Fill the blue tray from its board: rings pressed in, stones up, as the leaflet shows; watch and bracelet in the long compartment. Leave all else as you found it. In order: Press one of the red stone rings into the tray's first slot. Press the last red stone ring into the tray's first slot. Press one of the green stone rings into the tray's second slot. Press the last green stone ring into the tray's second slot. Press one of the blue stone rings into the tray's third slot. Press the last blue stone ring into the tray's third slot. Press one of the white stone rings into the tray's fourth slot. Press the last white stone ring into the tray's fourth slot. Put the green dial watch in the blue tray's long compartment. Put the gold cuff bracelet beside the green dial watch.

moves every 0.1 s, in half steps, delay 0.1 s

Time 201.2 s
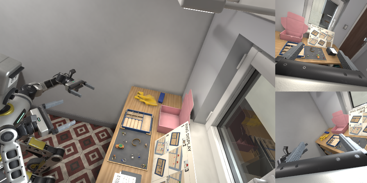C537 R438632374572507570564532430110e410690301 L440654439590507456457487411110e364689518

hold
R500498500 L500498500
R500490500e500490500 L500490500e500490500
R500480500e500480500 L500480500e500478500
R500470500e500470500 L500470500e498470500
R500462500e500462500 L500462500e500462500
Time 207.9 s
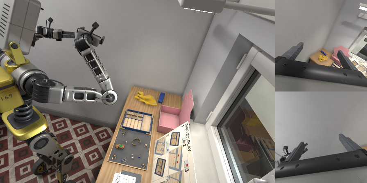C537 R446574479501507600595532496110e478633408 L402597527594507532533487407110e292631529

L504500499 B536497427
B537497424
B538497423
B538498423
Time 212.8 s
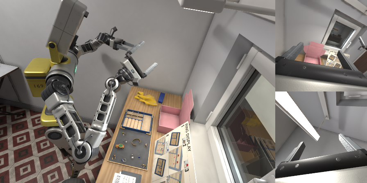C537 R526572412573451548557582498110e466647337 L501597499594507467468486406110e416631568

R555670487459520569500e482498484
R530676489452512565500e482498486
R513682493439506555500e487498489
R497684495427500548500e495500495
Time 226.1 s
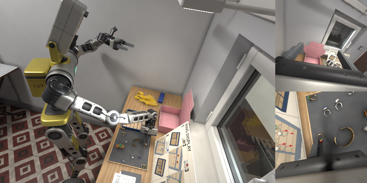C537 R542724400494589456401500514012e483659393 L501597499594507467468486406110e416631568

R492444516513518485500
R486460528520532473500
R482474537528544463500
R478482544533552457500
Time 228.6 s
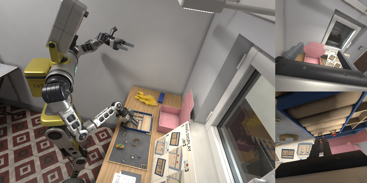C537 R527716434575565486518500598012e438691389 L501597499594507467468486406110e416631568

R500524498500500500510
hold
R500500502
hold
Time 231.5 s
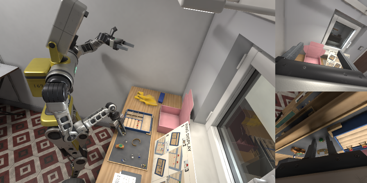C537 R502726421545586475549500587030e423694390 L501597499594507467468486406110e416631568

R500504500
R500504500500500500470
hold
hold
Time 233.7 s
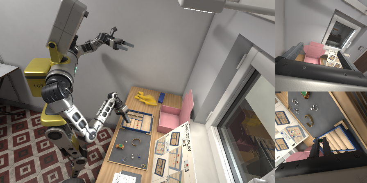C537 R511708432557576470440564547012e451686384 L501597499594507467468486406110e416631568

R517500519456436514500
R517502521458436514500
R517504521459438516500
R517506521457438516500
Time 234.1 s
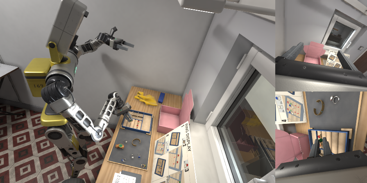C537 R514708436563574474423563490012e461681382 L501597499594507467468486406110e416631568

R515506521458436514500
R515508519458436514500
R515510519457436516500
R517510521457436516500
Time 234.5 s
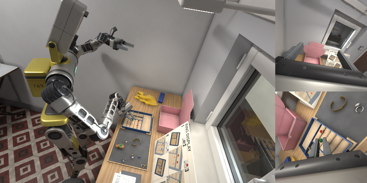C537 R518710440565574481435541437012e469675380 L501597499594507467468486406110e416631568

R517510521459438516500
R514510517462444513500
R512510516468450512500
R509506510478464509500
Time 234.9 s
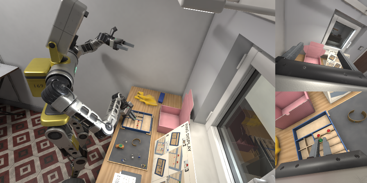C537 R521712445564576487468511406012e475668380 L501597499594507467468486406110e416631568

R506504507487478505500
R503502503492490502500
hold
R498500500500500500500
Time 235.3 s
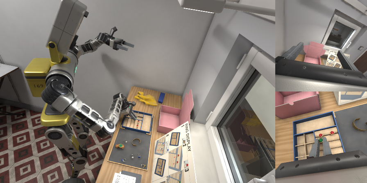C537 R523713446563577489482500402012e478665381 L501597499594507467468486406110e416631568

hold
R500502500
R502510500
R502520501
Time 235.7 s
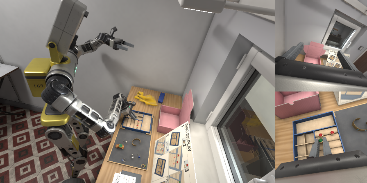C537 R522713446563577489482500402012e478665381 L501597499594507467468486406110e416631568

R500522502
R498520500
R498522500
R498522500
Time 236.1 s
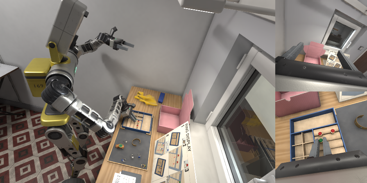C537 R523718446563577489482500402012e477667381 L501597499594507467468486406110e416631568

R498516500
R498508500500500500510
R498506500
R500502500
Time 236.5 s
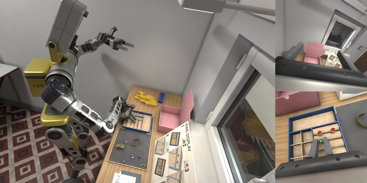C537 R522720446563577489482500402022e476667382 L501597499594507467468487406110e416631568

hold
hold
R500498500
hold
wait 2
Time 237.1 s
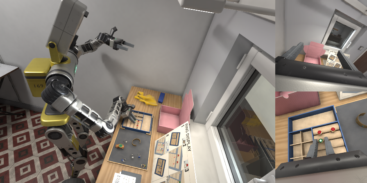C537 R522720446563577489482500402022e476668382 L501597499594507467468486406110e416631568

R500478500
R501460498
R504460483505508503500
R507468461510518506500
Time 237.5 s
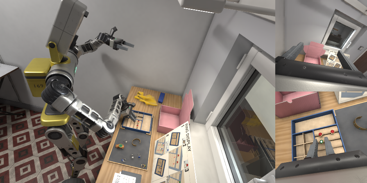C537 R522714446563577489482501402022e477666381 L501597499594507467468486406110e416631568

R513480431514532509500
R519490407522544513515
R522496394524550515500
R521500388526552514500
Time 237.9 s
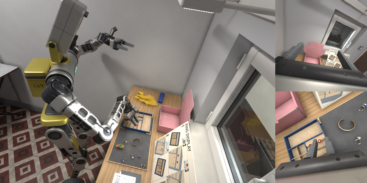C537 R526710429552584484455512411036e476665370 L501597499594507467468486406110e416631568

R520504386526554516500
R522506386526554516500
R522510386526554516500
R522514386526554516500
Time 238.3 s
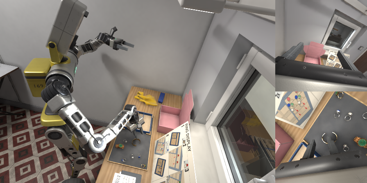C537 R530711403535592485422520441037e470662355 L501597499594507467468486406110e416631568

R522518386526552514500
R521520388524552515500
R519518397524548515500
R518516411521542511500
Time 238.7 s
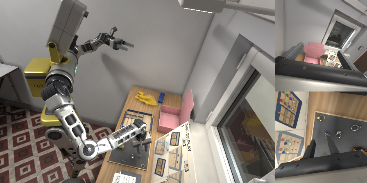C537 R535715378519598493403517481037e464659344 L501597499594507467468486406110e416631568

R512514438514530509500
R507510461507518504500
R504504483502508501500
hold
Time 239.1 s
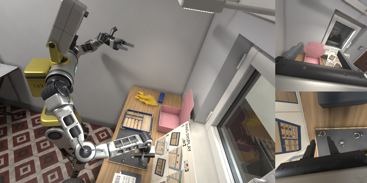C537 R537718366513599500401513502037e463658341 L501597499594507467468486406110e416631568

hold
hold
R500516502
R500532502
R500536500
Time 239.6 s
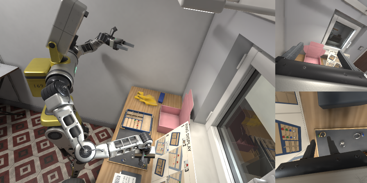C537 R537719366513599500401513502037e463658342 L501597499594507467468486406110e416631568

R502530500
R500522502
R500512500
hold
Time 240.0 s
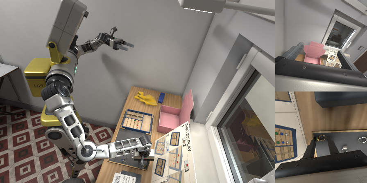C537 R537726366512599500401512502037e463660344 L501597499594507467468486406110e416631568

R500502498500500500487
hold
hold
hold
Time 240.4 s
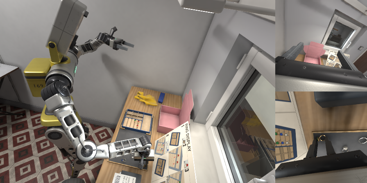C537 R537726366513599500401513502024e463660344 L501597499594507467468486406110e416631568

R500504500500498500500
R498504500500488500500
R498502500500474500500
R499502502500454500500
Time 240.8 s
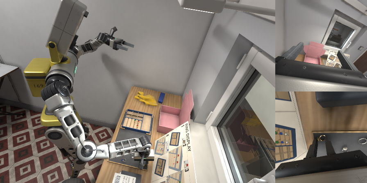C537 R537726366513599500401513498024e463660343 L501597499594507467468486406110e416631568

R499502502500438500500
R499502502500428500500
R499502502498424500500
R500502502500422500500
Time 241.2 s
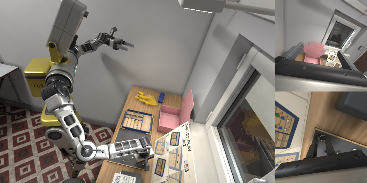C537 R537726367511599506411512457024e463659342 L501597499594507467468486406110e416631568

R499502504500422500500
R499502504500422500500
R499504504500424500500
R501504504502430500500
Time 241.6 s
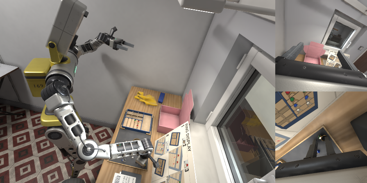C537 R536726368506599510450512414024e465657343 L501597499594507467468486406110e416631568

R501504506501440498500
R501506506500456498500
R501506506500472500500
R503506503502486500500
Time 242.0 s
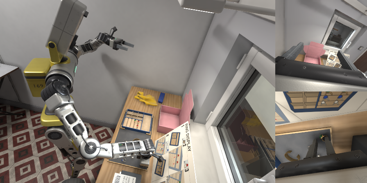C537 R536726368501599512492512401025e467656344 L501597499594507467468487406110e416631568

R503506503502496500512
R503504503
hold
hold
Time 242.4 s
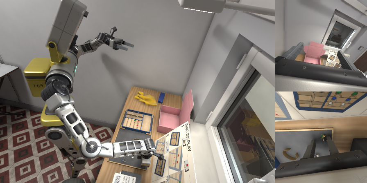C537 R536725369500599512498512401036e468656345 L501597499594507467468486406110e416631568

hold
R502484500
R502464500
R502456500497510497500
R502460500494522491500
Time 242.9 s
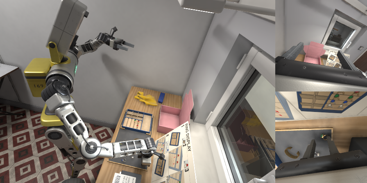C537 R536722369500599512498512401037e467655343 L501597499594507467468486406110e416631568

R505470497489536486500
R507480496484548483482
R507488496481556480500
R507494494478560478500
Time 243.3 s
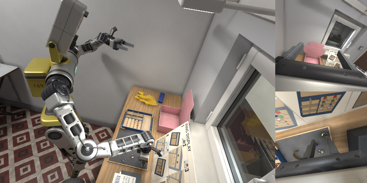C537 R537715368511599502473505404037e465653339 L501597499594507467468486406110e416631568

R507500496478562478500
R507508496480562478500
R507514496483556479500
R507514496484548483500
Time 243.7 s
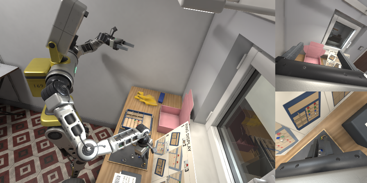C537 R539715367523595477433499426019e465656342 L501597499594507467468486406110e416631568

R505512497487536489500
R501508498492522492500
R500504498497510497500
hold
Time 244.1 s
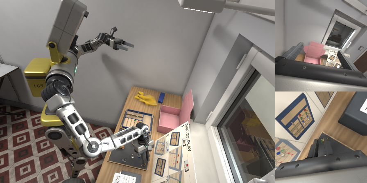C537 R540717366524589462415500447019e467659347 L501597499594507467468486406110e416631568

R500500502500500500500
hold
hold
R500500500506510499500e503494497
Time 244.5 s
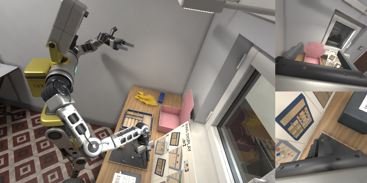C537 R540717367523589461414500448019e467660348 L501597499594507467468486406110e416631568

R500500500514522499500
R502502500524538496500
R501502504532550495500
R501502504538558495500
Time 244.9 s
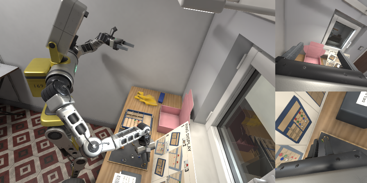C537 R540718367519593467407506464019e468659348 L501597499594507467468486406110e416631568

R500504502540564495500
R500504502540564495500
R501504504540564495500
R501502504540564495500
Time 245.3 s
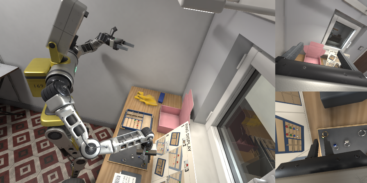C537 R540718367513599489402514514019e466661348 L501597499594507467468486406110e416631568

R500504502538562495500
R502502501536558496500
R502502501532550495500
R500502502522536497500
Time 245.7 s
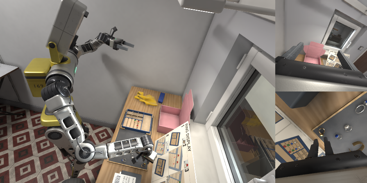C537 R540719368517598512421506560019e461664346 L501597499594507467468486406110e416631568

R500502500512522497500
R500500502506510499500
hold
R500500500
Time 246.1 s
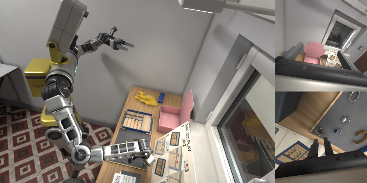C537 R540719368522596519434500575019e457666345 L501597499594507467468486406110e416631568

hold
R500502500
R500514500500498500500
R500526500
R498528500
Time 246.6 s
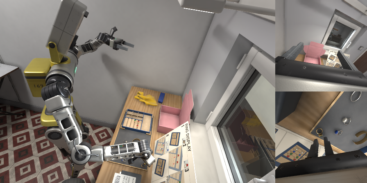C537 R540721368522596519433500575019e457667345 L501597499594507467468486406110e416631568

R498524500500498500500
R500516500
R500510500
hold
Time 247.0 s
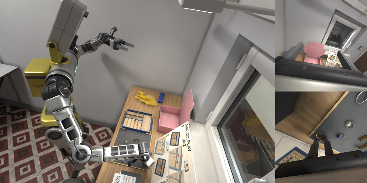C537 R540726368521596520433500574019e457668346 L501597499594507467468486406110e416631568

hold
R500500500500500500481
hold
hold
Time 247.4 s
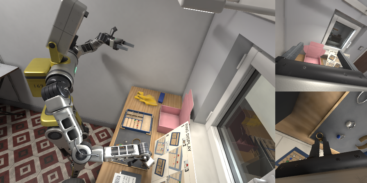C537 R540726368521596520433500574012e457668346 L501597499594507467468486406110e416631568

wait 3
R496498501500488500500
R490496502500474500500
R484494504500454500500
R480496509500438500500
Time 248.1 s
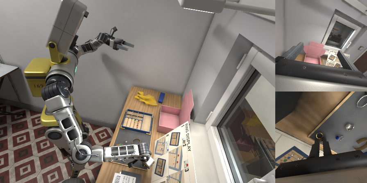C537 R539726369520596521426500567012e457667346 L501597499594507467468486406110e416631568

R480500509500436500500
R481504507500442500500
R487504505500456500500
R491502504500472500500
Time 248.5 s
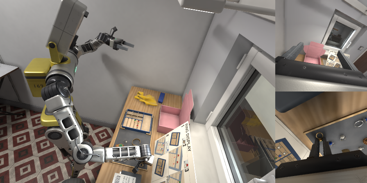C537 R535726370508596528404500527012e459665345 L501597499594507467468486406110e416631568

hold
R498500500500498500512
hold
hold
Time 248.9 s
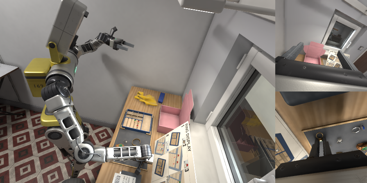C537 R534726371505596529401500515017e460665346 L501597499594507467468486406110e416631568

hold
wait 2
R500480500
R500460500498500500500
R501452498488500501500
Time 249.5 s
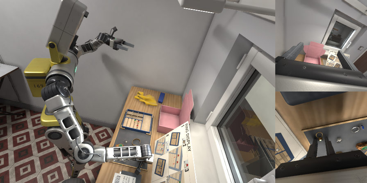C537 R534724371504596529401500515024e460664345 L501597499594507467468486406110e416631568

R500458498472498504500
R499470496450498508500
R499484494434498509506
R499500494430498510500
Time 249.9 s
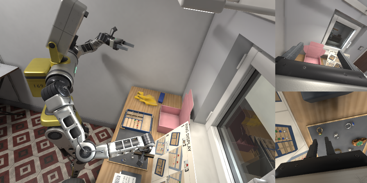C537 R533715370501600507401500514024e464661345 L501597499594507467468487406110e416631568

R501512496434498509500
R501514496452498505500
R500512498470500503500
R500508498486500501500
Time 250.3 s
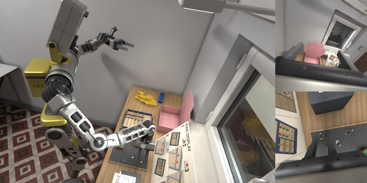C537 R533717369495592462401500513030e473661356 L501597499594507467468486406110e416631568

R500502500
hold
hold
hold
hold
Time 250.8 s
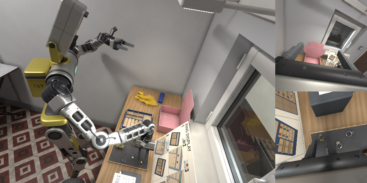C537 R533717369494590456401500513030e474661358 L501597499594507467468486406110e416631568

R500518500
R500534500
R500536500
R502530500
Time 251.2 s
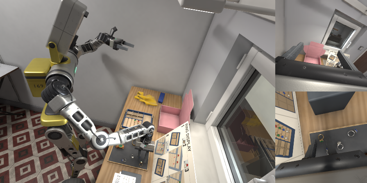C537 R533722369494590456401500513030e473662359 L501597499594507467468486406110e416631568

R500522502
R500512502
R500506498
R500504498
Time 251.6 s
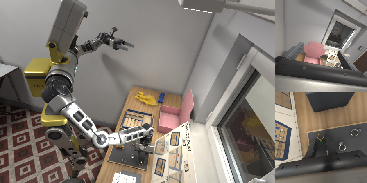C537 R533726369494590456401500513030e473663361 L501597499594507467468486406110e416631568

hold
R500504498500502500470
hold
hold
hold
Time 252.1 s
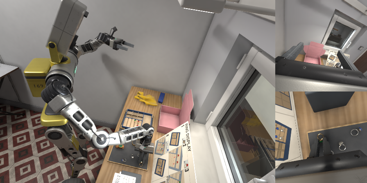C537 R533726369494590456401500513012e473663361 L501597499594507467468486406110e416631568

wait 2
R500472498
R499442502
R497432515504508493500
R493444532511518485500
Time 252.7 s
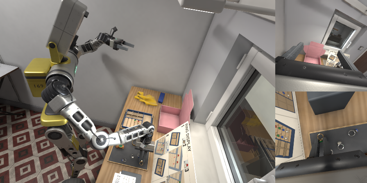C537 R533720369494590456401500513012e473662359 L501597499594507467468486406110e416631568

R488460554520532473500
R485474575530544462500
R481482587535552457500
R481486593536556452500
